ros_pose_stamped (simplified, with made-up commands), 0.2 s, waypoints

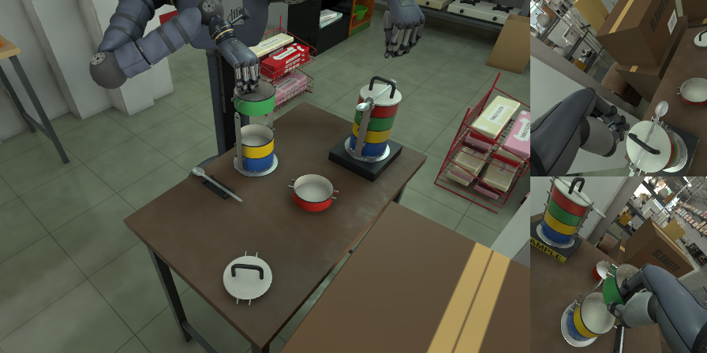R 387 61 234, 15 9 -98, 77 61 17, 0, tips 20 41 123, 21 54 126, 6 47 123, -12 45 120, -25 48 109. L 460 411 352, -1 0 -100, -99 -15 1, 0, tips 14 -43 119, 23 -46 124, 4 -48 125, -12 -51 122, -27 -53 109. Camera 1277 12 734, -72 8 -69, 10 99 0
right_pose: {position: {x: 0.3868, y: 0.0614, z: 0.2337}, orientation: {x: 0.433, y: 0.897, z: 0.074, w: 0.047}}
right_gripper: {position: 0.0000}
right_thumb: {thumb_x: 0.0205, thumb_y: 0.0414, thumb_z: 0.1229}
right_index: {index_x: 0.0208, index_y: 0.0537, index_z: 0.1256}
right_middle: {middle_x: 0.0057, middle_y: 0.0467, middle_z: 0.1227}
right_ring: {ring_x: -0.0120, ring_y: 0.0447, ring_z: 0.1204}
right_little: {little_x: -0.0252, little_y: 0.0485, little_z: 0.1086}
left_pose: {position: {x: 0.4597, y: 0.4110, z: 0.3521}, orientation: {x: 0.759, y: -0.651, z: -0.002, w: 0.002}}
left_gripper: {position: 0.0000}
left_thumb: {thumb_x: 0.0136, thumb_y: -0.0431, thumb_z: 0.1192}
left_index: {index_x: 0.0231, index_y: -0.0464, index_z: 0.1243}
left_middle: {middle_x: 0.0041, middle_y: -0.0482, middle_z: 0.1245}
left_ring: {ring_x: -0.0124, ring_y: -0.0511, ring_z: 0.1219}
left_little: {little_x: -0.0271, little_y: -0.0534, little_z: 0.1093}

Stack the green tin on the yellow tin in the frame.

right_pose: {position: {x: 0.3863, y: 0.0606, z: 0.2180}, orientation: {x: 0.434, y: 0.897, z: 0.075, w: 0.048}}
right_thumb: {thumb_x: 0.0124, thumb_y: 0.0768, thumb_z: 0.1013}
right_index: {index_x: 0.0190, index_y: 0.0269, index_z: 0.1114}
right_middle: {middle_x: 0.0052, middle_y: 0.0403, middle_z: 0.1186}
right_ring: {ring_x: -0.0117, ring_y: 0.0422, ring_z: 0.1186}
right_little: {little_x: -0.0248, little_y: 0.0470, little_z: 0.1080}
left_pose: {position: {x: 0.4596, y: 0.4109, z: 0.3522}, orientation: {x: 0.759, y: -0.651, z: -0.002, w: 0.002}}
left_thumb: {thumb_x: 0.0185, thumb_y: -0.0693, thumb_z: 0.1048}
left_index: {index_x: 0.0201, index_y: -0.0319, index_z: 0.1164}
left_middle: {middle_x: 0.0050, middle_y: -0.0391, middle_z: 0.1190}
left_ring: {ring_x: -0.0125, ring_y: -0.0512, ring_z: 0.1219}
left_little: {little_x: -0.0272, little_y: -0.0533, little_z: 0.1093}
